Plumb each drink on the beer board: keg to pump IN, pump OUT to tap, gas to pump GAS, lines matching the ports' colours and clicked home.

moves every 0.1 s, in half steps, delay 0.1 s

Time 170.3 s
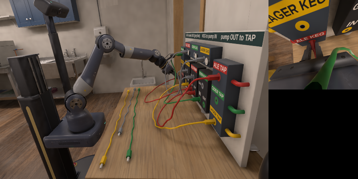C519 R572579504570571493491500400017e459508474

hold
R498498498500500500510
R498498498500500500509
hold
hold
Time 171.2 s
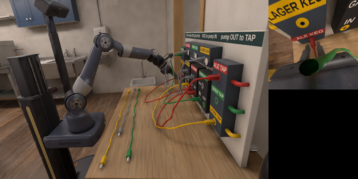C519 R564577505571571496495500400031e454504473

R404488508500474500500
R398492509500468500500
R396494509500464500500
R396496509500462500500
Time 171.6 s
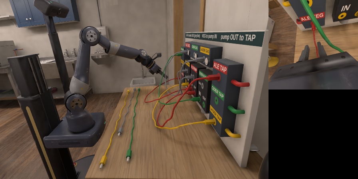C519 R542575508570570513519499402031e437495465

R393496512500462500500
R394494512500462502500
R397492513500462502500
R393492514500462500500
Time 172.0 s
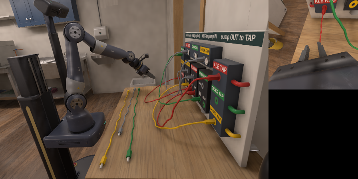C519 R521574510564570530543499410031e420490457

R395492514500464500500
R397492513500462502500
R395490516500460502500
R401492517500462502500
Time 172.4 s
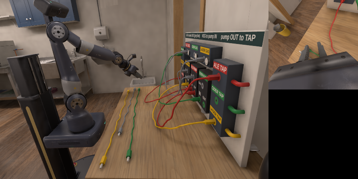C519 R499573513554571546566499425031e404489448

R411498515500462502500
R431506514500460500500
R456514514500460500500
R480524514500462502500
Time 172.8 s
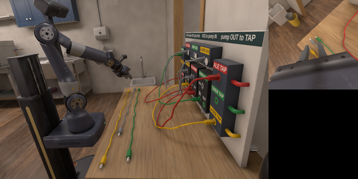C519 R483574516538571559585499447031e398490444

R504534513500462502500
R530542511500462500500
R548550510500464500500
R564556507500464500500
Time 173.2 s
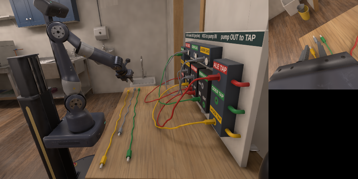C519 R488583519519571568596500472031e416489453

R564552505500468498500
R551542503502476498500
R529526503502486500500
R512510500500494500500
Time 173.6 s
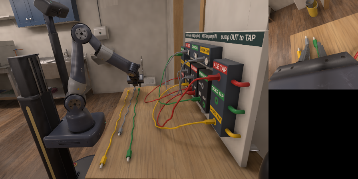C519 R500593520506571571600500491031e436494459

hold
hold
hold
R500514512
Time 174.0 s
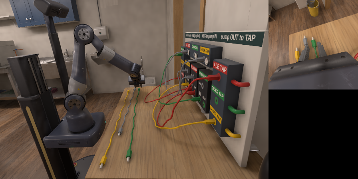C519 R500593520506571570600500491031e437494459

R502530524
R504536524
R501530516
R499516508
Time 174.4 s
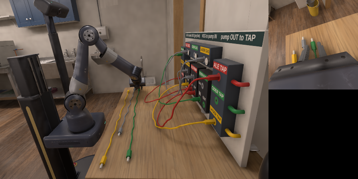C519 R500600525506571570600500492031e442496463

hold
R500498498
R500500498500500500469
hold
hold
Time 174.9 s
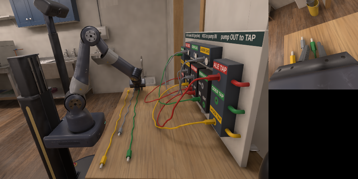C519 R500601525506571570600500491023e443497463

hold
hold
hold
R500478498500502500500
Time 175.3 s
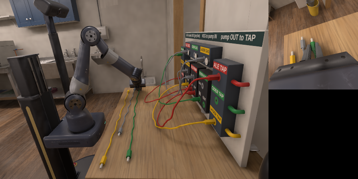C519 R500601525506571570600500491017e443497463

R499454496
R500428488500508500500
R503412479500516500500
R506402473500522500500
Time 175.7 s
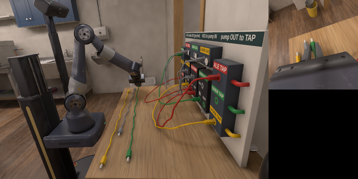C519 R501587523511571569599500485017e432492459

R507396468502524500500
R506398466500524500500
R508402464500526500500
R508404454500528500500
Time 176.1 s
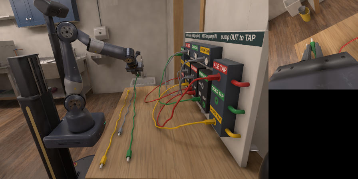C519 R503565516524571566594500466017e415489452

R507412444500530500500
R506424430500530500500
R506438414500532500500
R506460404500530500500
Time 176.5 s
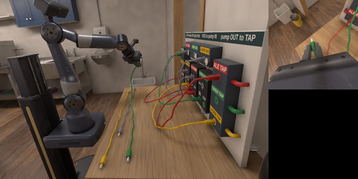C519 R504548500539571559584500445017e400489448

R507476397500530500500
R506492393500528500500
R504504394500526500500
R504510390500526500500
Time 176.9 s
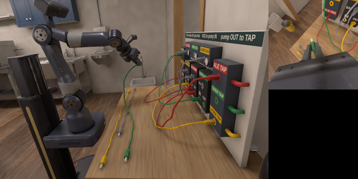C519 R505545475552570549569500427017e392490451

R504510392498526500500
R504512390498526500500
R504512392498526500500
R504512392500526500500
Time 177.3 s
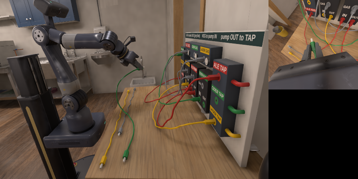C519 R506547454559570539555500416017e391490455

R504512394500524500500
R508514391500526500500
R515518394498528500500
R527528398498528500500
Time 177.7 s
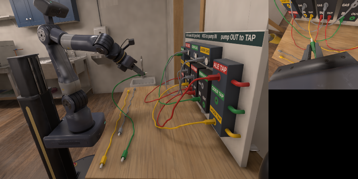C519 R507549431566570527538500407017e397490456

R539534406500528500500
R551542416500530500500
R563550427500530500500
R569554440500528500500
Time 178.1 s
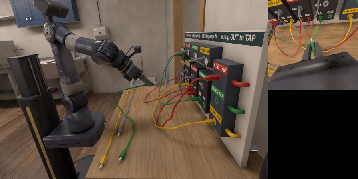C519 R518558412570571512516500401017e410489449

R575558451500526500500
R578560456500524500500
R580558458498524500500
R583550464498520498500
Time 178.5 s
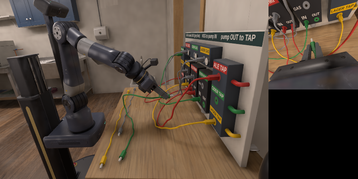C519 R537572401570571497496500400017e427491440

R583540474500514498500
R570526484500508500500
R550512494
R524504500
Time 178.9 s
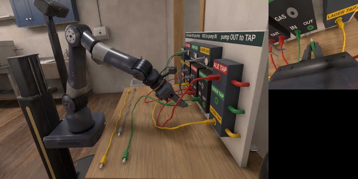C519 R549577397570571493491500400017e440496434

hold
R500500502500500498500
hold
R498498500
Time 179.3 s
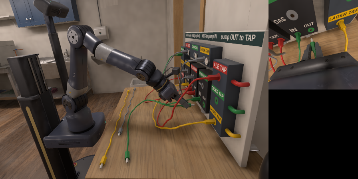C519 R550577397571570493490500400017e441496434

hold
hold
hold
hold
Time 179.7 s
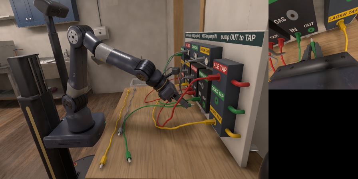C519 R550577397571570493490500400017e441496434

R513496494
R527492489500500502500
R531494491
R530496495
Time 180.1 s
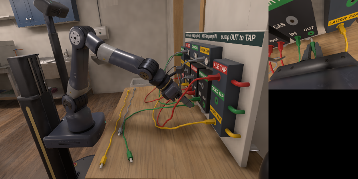C519 R555576396570571493490500400017e444498433

R528498497
R526500498
R526498498
R528496497
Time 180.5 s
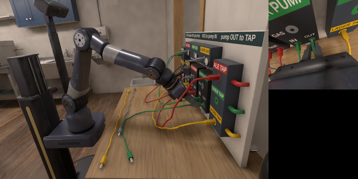C519 R561576395570572493490500400017e449501431

R530496499
R530496499
R526496500
hold
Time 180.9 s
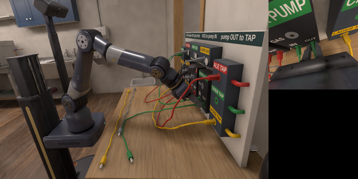C519 R563577395568573494490500400017e451502431

hold
R516496499
R508496499
R502496500
R496496501
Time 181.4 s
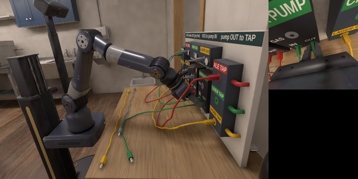C519 R563577395569572493490500400017e451502431

R494496501
hold
hold
R498498500
hold
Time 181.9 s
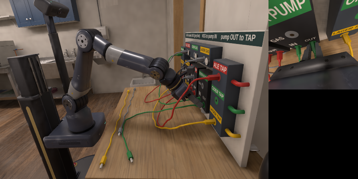C519 R563577395570571493490500400017e451502431

hold
hold
R496498501500500500510
R496498501500500500509
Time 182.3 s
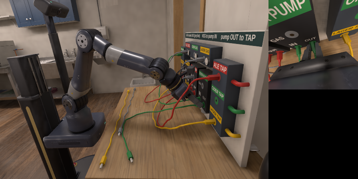C519 R563577395570571493490500400017e450502431

hold
hold
R490496500
R472488501
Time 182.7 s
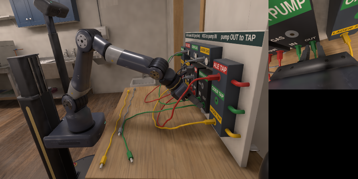C519 R563577395570571493490500400026e450501431

R450480502500506500505
R428474504500516500500
R412472505500526500500
R406474506502534500500
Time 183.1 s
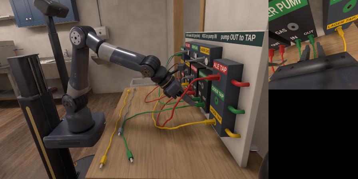C519 R550572396569571487482500402026e437494437

R406476506502536500500
R407474502500536502500
R410472495500538502500
R413470488500538500500
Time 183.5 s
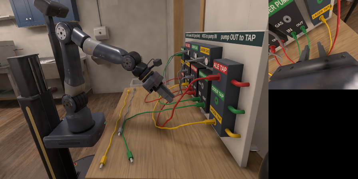C519 R530566396564571470457501410031e419490445

R413468480500538500500
R416464472500538502500
R417464465500538502500
R422462458500538502500
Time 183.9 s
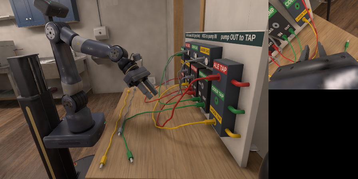C519 R511559392553571453433501426031e405489451

R425466454500538500500
R433476454500536500500
R440488455500538502500
R451504460500538502500
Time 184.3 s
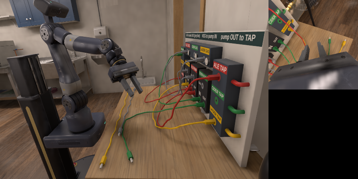C519 R494553381536571439413501450031e400489454

R461522464500538502500
R472540466500538500500
R481556469500538500500
R489572473500536502500
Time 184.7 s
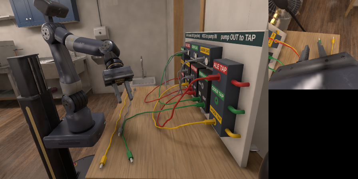C519 R487561374517571432403501477031e407489451

R498582476500536502500
R502586477500536500500
R501576480500532500500
R500558486500524500500
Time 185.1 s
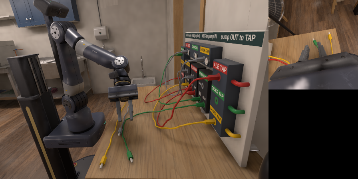C519 R487579369498571430400500503031e425491442

R501538492500514498500
R499516496500506498500
hold
hold
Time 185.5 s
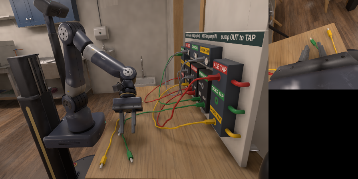C519 R487584367494571430400501510031e429492439

hold
R500500500
hold
R502500502
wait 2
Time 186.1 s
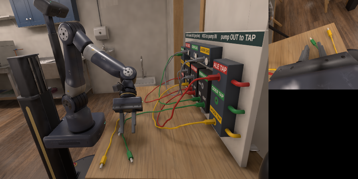C519 R487584368494571430400501510031e430492439

hold
R499508494500492500500
R498516488498484502500
R495522485498478502500
R497526484500472500500
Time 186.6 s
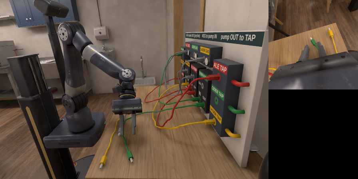C519 R487586366499571429400500502031e429492439

R497526482500470500500
R497526482500472500500
R499532480500476500500
R501536480498480500500
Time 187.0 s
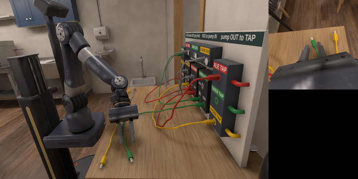C519 R487593362514571431402500480031e428492436

R501536482
R501530484
R502518489
hold
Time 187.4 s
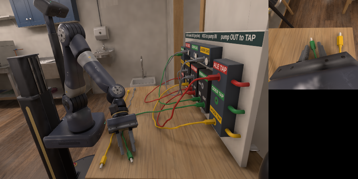C519 R487600358518570431404499474031e433494432

hold
R498500502500500500469
hold
hold
